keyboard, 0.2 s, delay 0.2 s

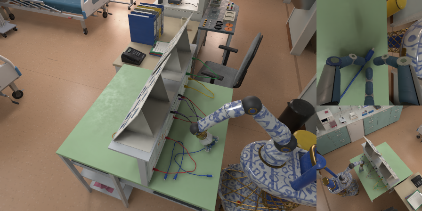R 354 1163 674, 54 84 8, 54 -28 -79, 22, tips 0 -19 132, 16 10 132, -16 9 132. Base. Camera 1185, 0 75 66, 100 0 0

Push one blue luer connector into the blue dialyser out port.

> f3
